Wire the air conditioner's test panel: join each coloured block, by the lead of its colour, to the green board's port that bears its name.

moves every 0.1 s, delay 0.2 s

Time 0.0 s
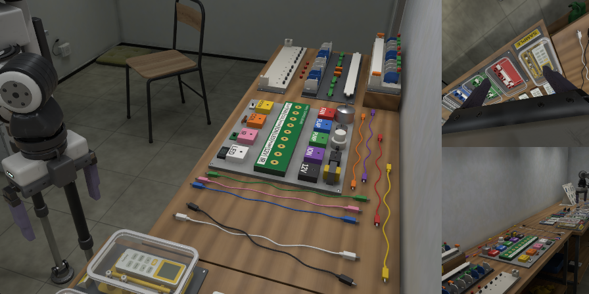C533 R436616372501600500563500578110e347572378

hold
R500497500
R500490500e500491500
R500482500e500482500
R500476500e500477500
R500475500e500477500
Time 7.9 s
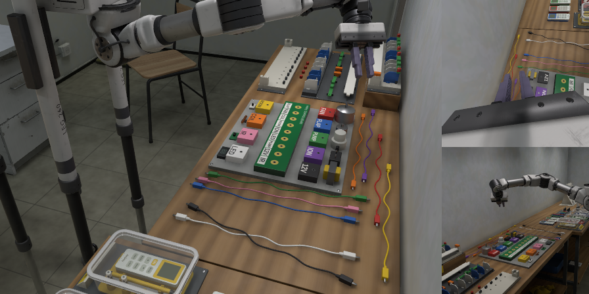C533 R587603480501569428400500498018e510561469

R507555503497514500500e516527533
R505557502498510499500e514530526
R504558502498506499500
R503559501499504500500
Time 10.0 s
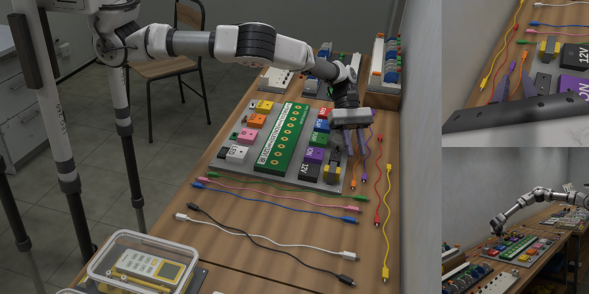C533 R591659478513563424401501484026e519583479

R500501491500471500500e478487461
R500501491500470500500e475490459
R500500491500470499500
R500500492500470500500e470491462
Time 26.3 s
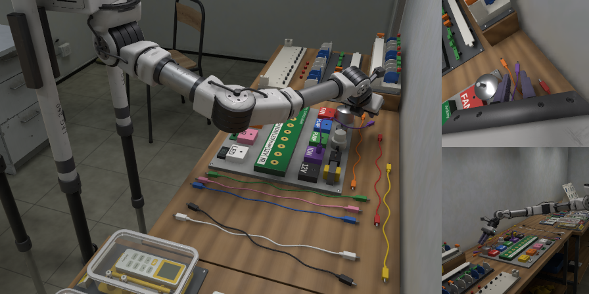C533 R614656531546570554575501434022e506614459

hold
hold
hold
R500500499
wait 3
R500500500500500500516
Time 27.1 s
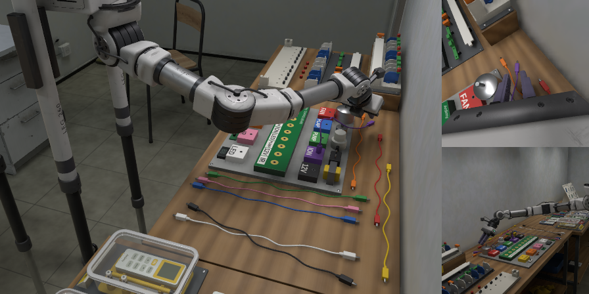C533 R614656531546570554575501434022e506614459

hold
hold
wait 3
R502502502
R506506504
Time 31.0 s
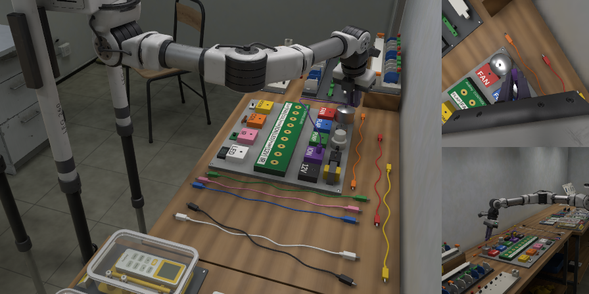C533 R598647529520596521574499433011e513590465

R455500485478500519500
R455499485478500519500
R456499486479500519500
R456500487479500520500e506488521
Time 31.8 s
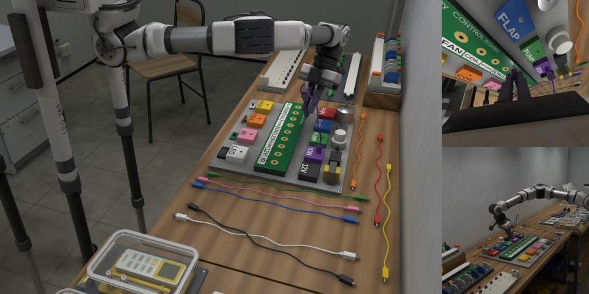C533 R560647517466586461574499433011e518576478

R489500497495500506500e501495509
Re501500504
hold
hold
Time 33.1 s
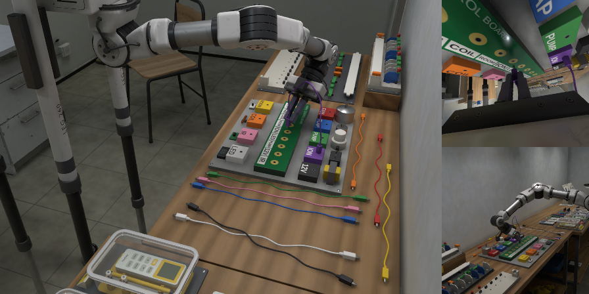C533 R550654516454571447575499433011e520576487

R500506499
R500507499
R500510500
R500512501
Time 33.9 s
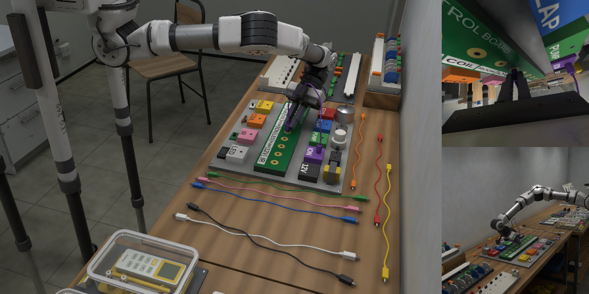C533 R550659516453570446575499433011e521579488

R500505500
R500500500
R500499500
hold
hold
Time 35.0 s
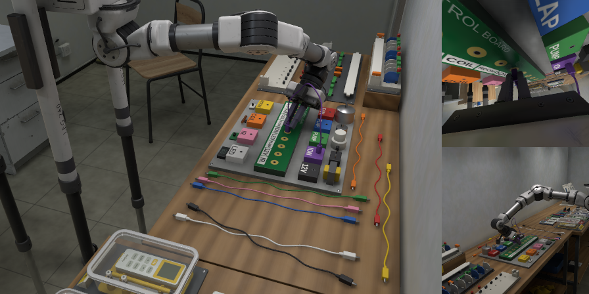C533 R550659516454571447575499433011e521579487

hold
R504497504
R512490513
R520486517501504498500
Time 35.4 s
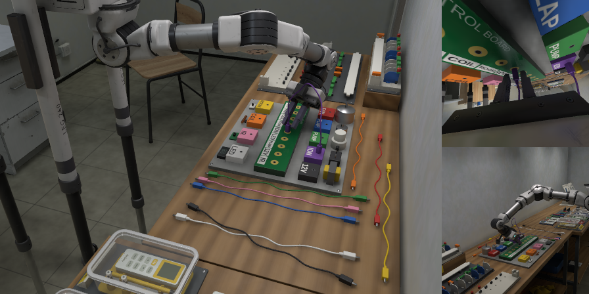C533 R550658516454571447575499433022e521579487

R525486512504509496500
R525490499507515493500
R523496486509520489500
R520500477509523487500
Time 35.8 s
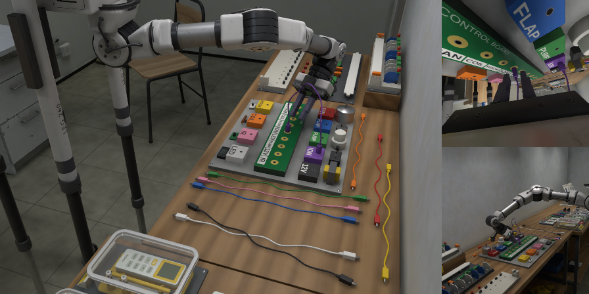C533 R557653521452574452570499429022e522579493

R518500474509524486500
R516501473507524485500
R515500472506525484500
R514500472505525484500
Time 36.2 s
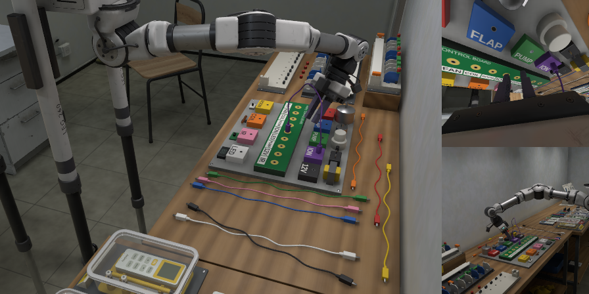C533 R566652513456587478544499410022e518577480

R512500471503524484500e478486463
R511501470501524484500e477484467
R511501470500524484500
R511501469499524484500
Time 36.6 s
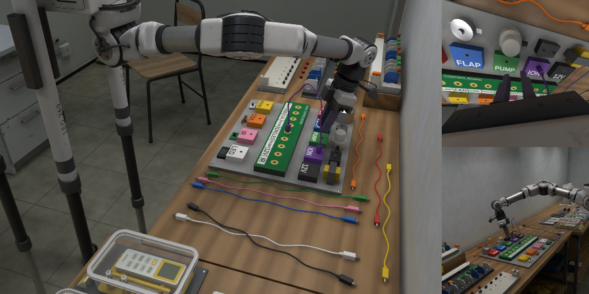C533 R572652501473596498508500400022e510572463

R511500469497524484500
R511499469495525484500
R510500469494525484500e483491484
R509501469492524485500e485501483
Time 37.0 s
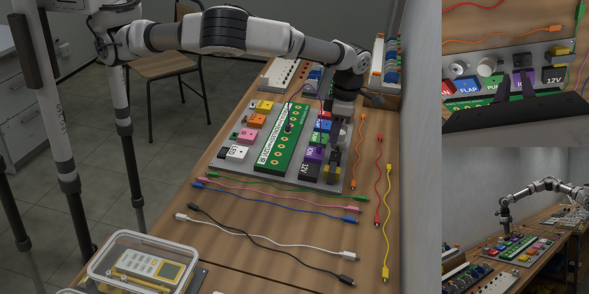C533 R576652489494600502476500403022e500566452

R510500469491524486500e490503488
R510500469490525487500e495502494
R510500468489525488500e499503498
R510500468488525489500e505500505
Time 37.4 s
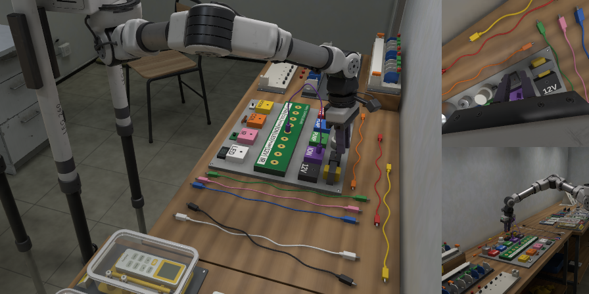C533 R581652474517598487439500421022e494564446

R510499468486524490500e510505508
R510499468485524491500e513511509
R510500468485525493500e518513515
R509499468484525494500
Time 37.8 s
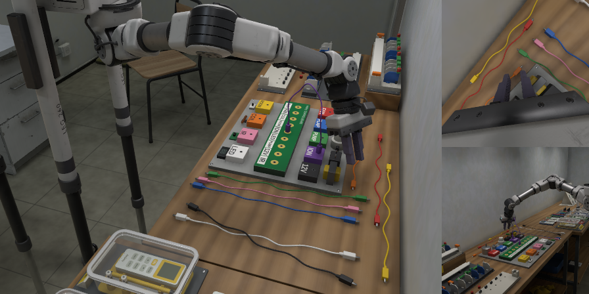C533 R585652460523590463415501448022e496565447

R509499469483525495500
R509499468483525497500
R509499468483524499500
R507504476486519500500
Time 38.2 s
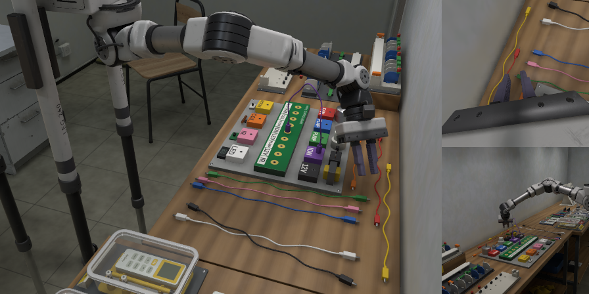C533 R589652446512576437402501483022e504571455

R504512489493510500500e513530516
R501514497498503500500e504524502
R499508499e501511498
hold
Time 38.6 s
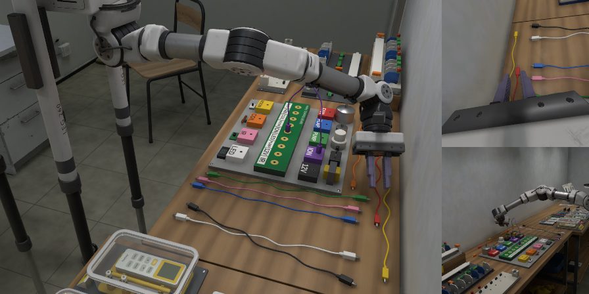C533 R592654436493563423401501510022e513584466

R500500500
hold
hold
R500504495
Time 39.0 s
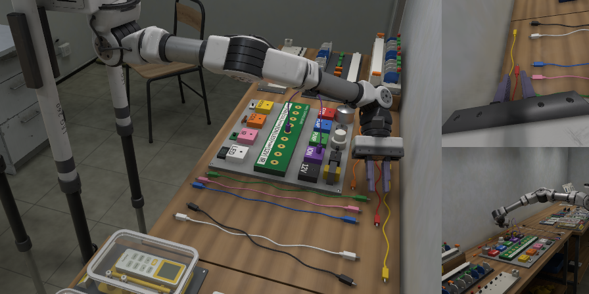C533 R592656436493563423401501510022e513586465

R499508490500501500500
R498512483501502500500
R497514479
R498518482501501500500
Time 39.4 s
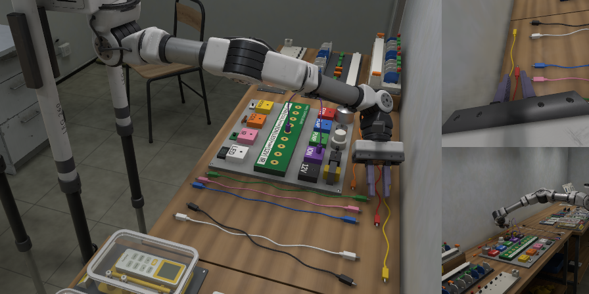C533 R591658433492563423401501511022e513588465

R499521489
R500520496
R499514499
R500506500
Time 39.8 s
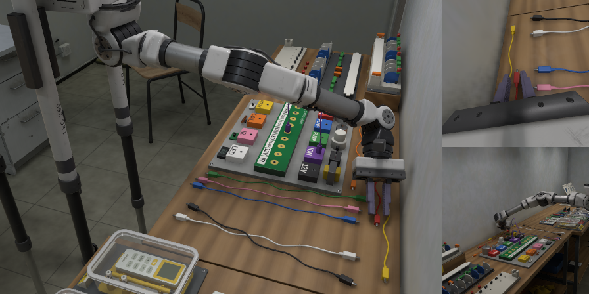C533 R591666426491564424401501513022e513593464

hold
hold
R500501500501500501478
hold
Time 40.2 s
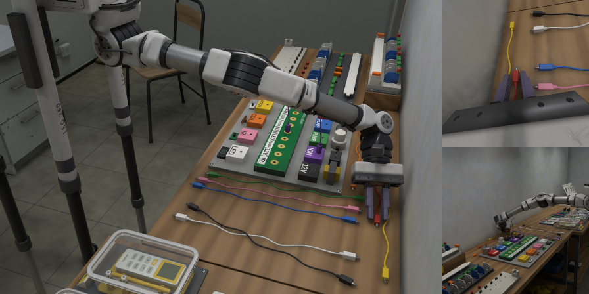C533 R591669426491564424401501513022e513596465

hold
hold
R499501500500500500500
hold
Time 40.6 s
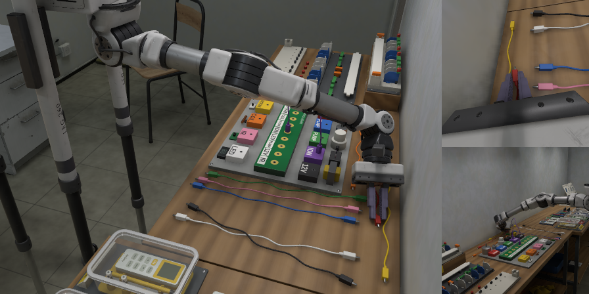C533 R591669426491565424401500513011e513596465

hold
hold
R500488500
R500473501
R500457503501500500500
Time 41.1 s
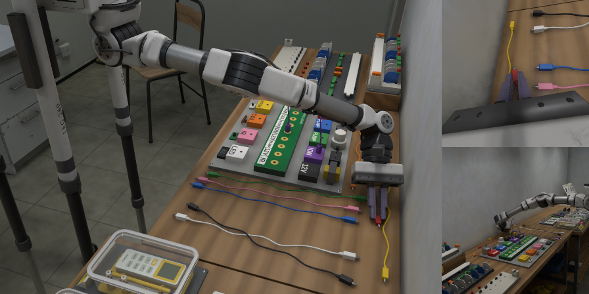C533 R591669426491565424401501512011e513596465

R499451509504499500500
R499459523509497499500
R498473538514495499500
R498487549517494499500
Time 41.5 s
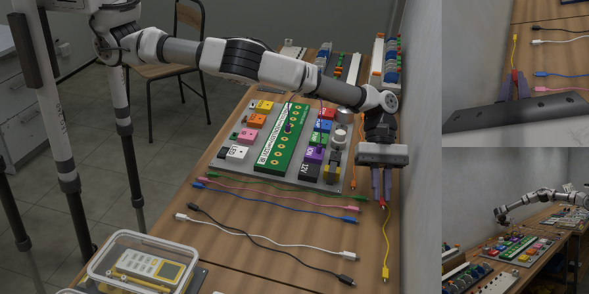C533 R590653428492567426401500512011e511584461

R498496554520494500500
R498501556521493500500
R498502557521493501500
R498502558521493501500
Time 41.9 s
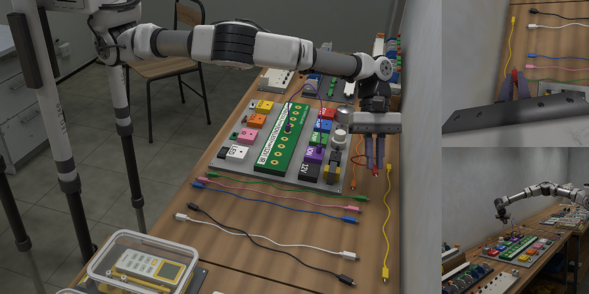C533 R590645447499582443400500503011e507575456

R498502558521493502500
R496501557521493502500
R494501557521493503500
R492501557521493504500
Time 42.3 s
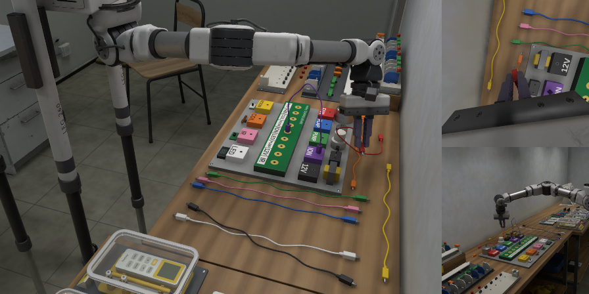C533 R589645469502594467400500493011e506576455

R489501557521493504500
R484501555521493504500
R479500553521493505500
R475499551520493506500
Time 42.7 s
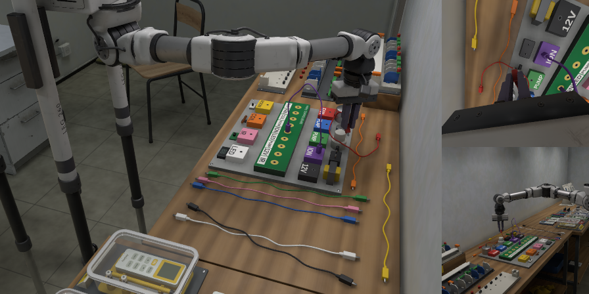C533 R586646497499600501402500481011e506581455

R473500550520493506500
R471500549520492507500
R469500548520492508500
R467500547519493508500
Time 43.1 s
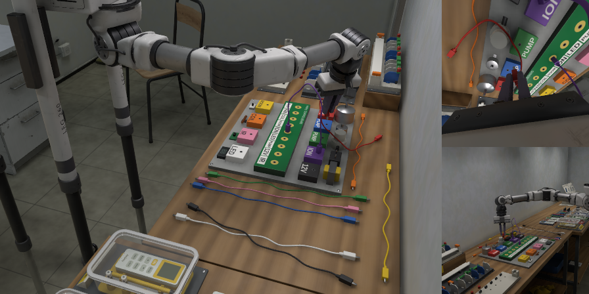C533 R576646519491595530404500471011e506589453

R469500544518493508500
R478503532513495506500
R487506519508497504500
R494504508
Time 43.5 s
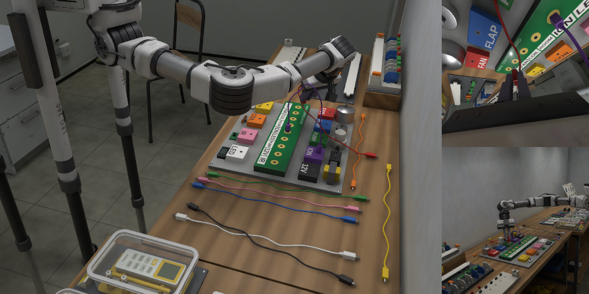C533 R563646539476581553409499460011e505601453

hold
R500500500
hold
hold
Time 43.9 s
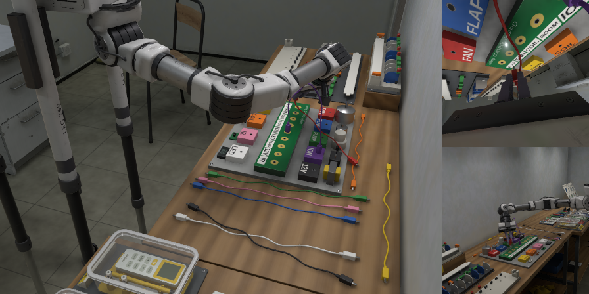C533 R559647544472576558410499457011e505605454

hold
R502509499
R504518499
R504520500
R502515500
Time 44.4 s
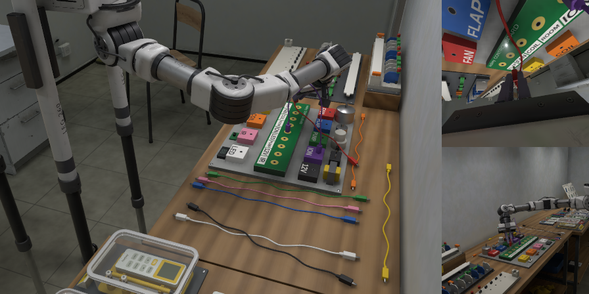C533 R560650544472577558410499457011e505606454

R500510500
R500506500
R500506500
R500506500
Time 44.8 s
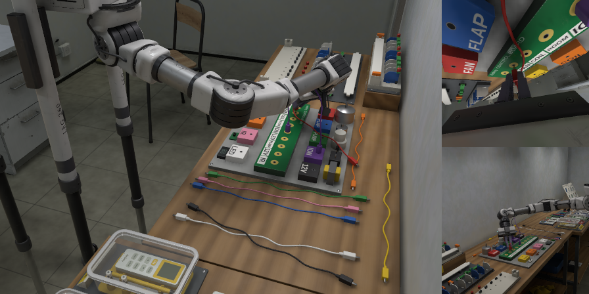C533 R561656544472577558410499457011e505609456

R500507500
R500510500500500500500
R500513500
R500514500
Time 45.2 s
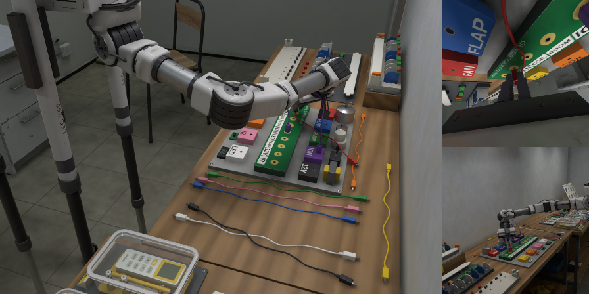C533 R561657544472576558410499457011e505610456

R500512500
hold
hold
hold
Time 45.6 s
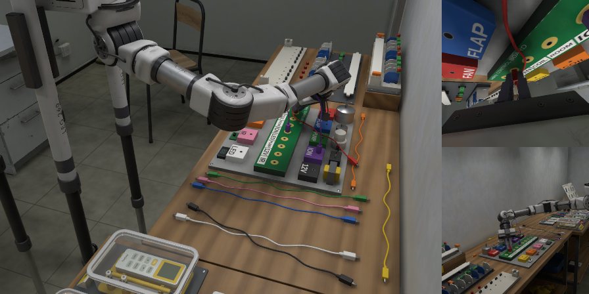C533 R561658544472575559410500457011e505611456

R500505500
R500500499
R500499499
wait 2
R500499499500500500511
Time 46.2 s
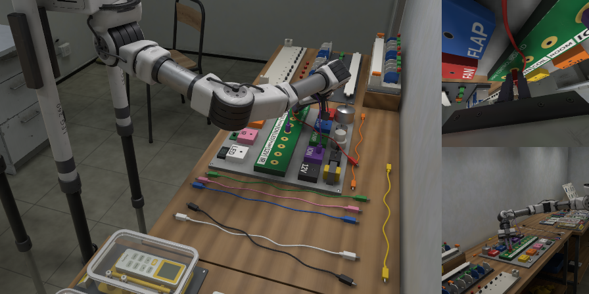C533 R561658544472576558410499457011e505610456

hold
hold
hold
hold
hold
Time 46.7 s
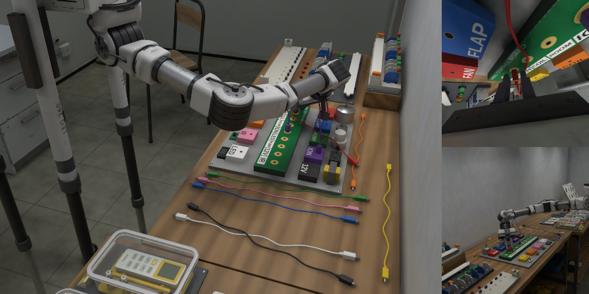C533 R561658544472576559410500457022e505610455

R501494498
R503482495
R506469489498499499500
R509458482496498498500
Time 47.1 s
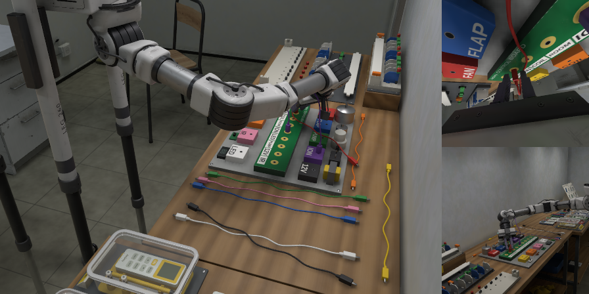C533 R561657543472576558410500457022e505610455

R511460475492495496500
R514472469486492492500e506468503
R515486466482489489508e505469504
R515495464481487487500
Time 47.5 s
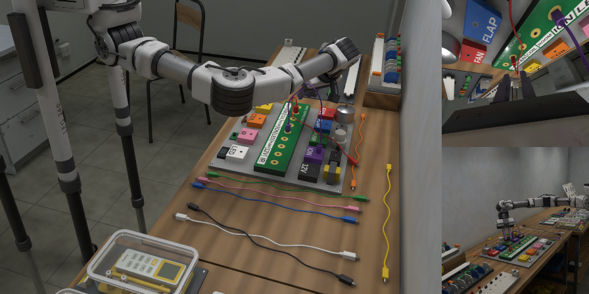C533 R564642536473581552411500454022e506599454

R515499464481487485500
R515501464481487485500
R515501463482487484500
R515500464483487482500
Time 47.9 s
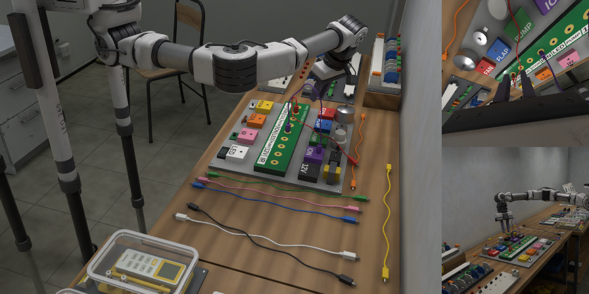C533 R570638521483596524421501439028e507586455

R515500464484488481500
R515500465484488481500
R516501465485487481500
R516502465486487480500
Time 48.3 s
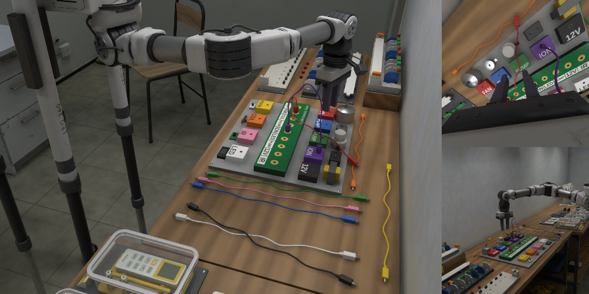C533 R577638505506600497434502425030e503578451

R512514470489490482500
R508534479493493487500
R505542488496495493500
R502534495
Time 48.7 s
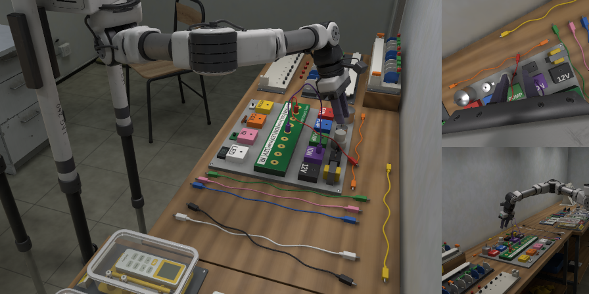C533 R583640491535591480448501414030e495574443

R500520499
hold
hold
hold
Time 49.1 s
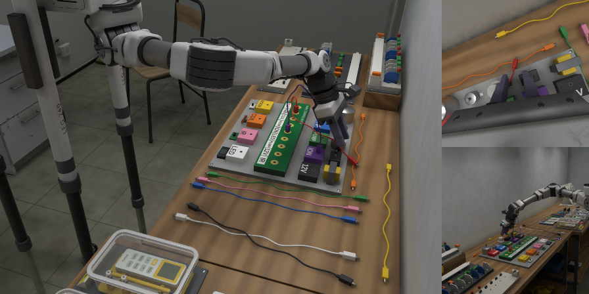C533 R584655488542588478452501412030e495581442

R500500500
R502502499500500499500
R506506497499500498500
R511510494499499497500
R516513492498499496500
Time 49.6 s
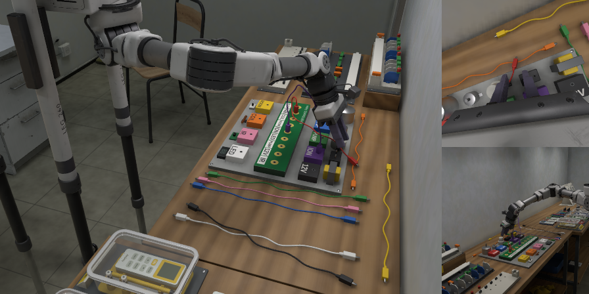C533 R584655487542588478452501412030e495581442

R516516492498499496500
R511519494498499497500
R505519497
R502515499
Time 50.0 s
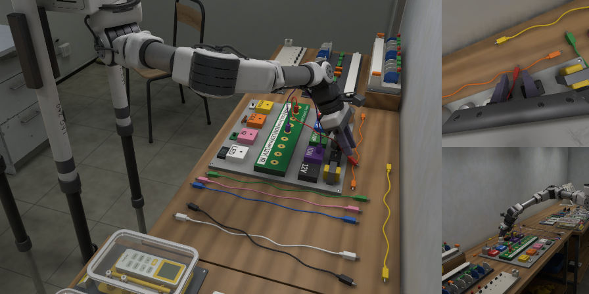C533 R590660484547585477453501412030e496585443

R500509500
R500504500
hold
hold
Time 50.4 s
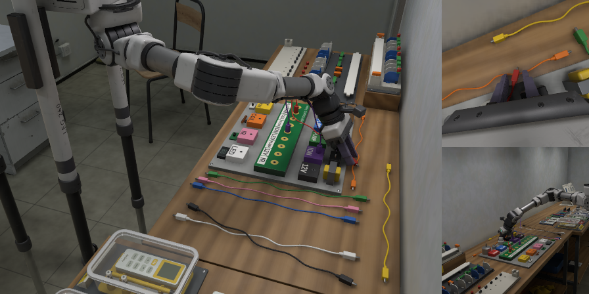C533 R592667483548585476454501411030e497589443

R500500500500500500470
hold
hold
hold
hold
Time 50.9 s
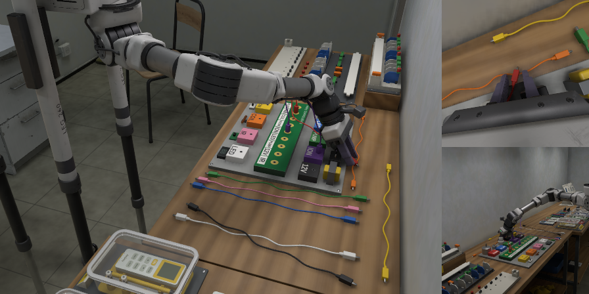C533 R592667483548584476454501411030e497589443

hold
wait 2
R500487500
R500474500
R500460501500498501500
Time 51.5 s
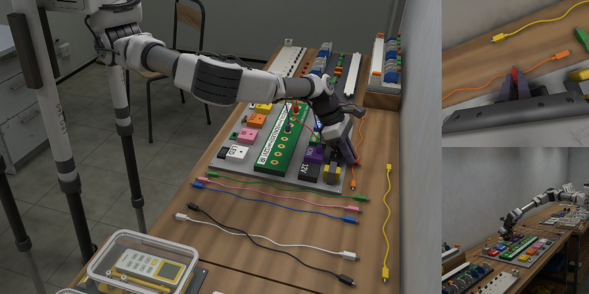C533 R592667483548584476454501411011e497589443

R500454503501495502500
R500464510502488505500
R499479517503481509500
R499491520503476511500
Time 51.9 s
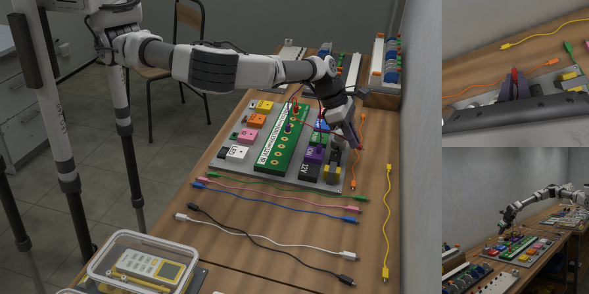C533 R592652484548585478457501410011e495581442

R499498522503474512500
R499501522502474512500
R498501522500474512500
R498500522498474512500
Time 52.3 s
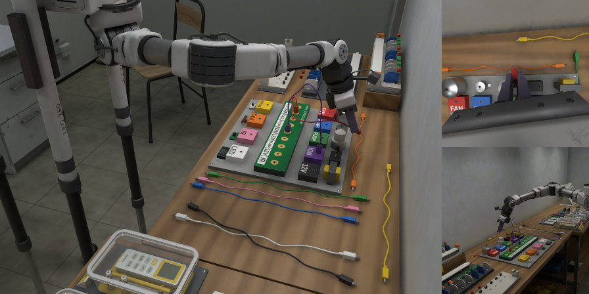C533 R591646492538592496488501401011e496579443

R498500522497474512500
R498500522496474512500
R498500521495474512500
R499500521494474511500
